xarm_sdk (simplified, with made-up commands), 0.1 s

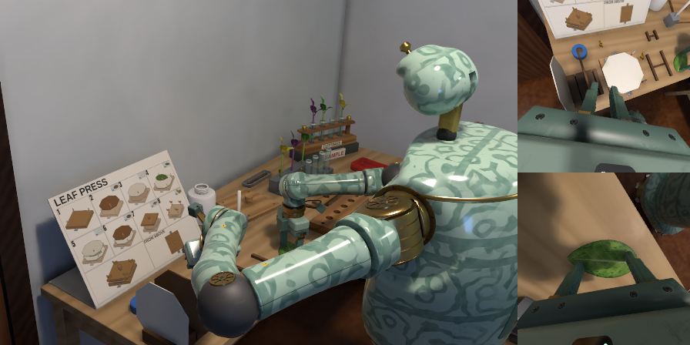R 496 -207 833, 0 0 -100, -88 47 0, 75. L 463 242 1023, 52 -30 -80, -49 -87 1, 22. Base. Camera -243 1082 1759, 51 -75 -42, -82 -57 4
right.set_servo_cartesian([496.4, -206.9, 833.0, -179.8, 0.2, -118.0])
right.set_gripper_position(581)
left.set_servo_cartesian([462.6, 242.4, 1022.9, 179.4, -37.2, -28.7])
left.set_gripper_position(169)
base.move(0.0, 0.0, 0.0)

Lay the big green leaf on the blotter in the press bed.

right.set_servo_cartesian([479.2, -212.4, 822.6, -179.9, -0.3, -130.1])
right.set_gripper_position(587)
left.set_servo_cartesian([463.5, 241.9, 1022.8, 179.4, -37.1, -28.7])
base.move(0.2, -0.1, 0.0)
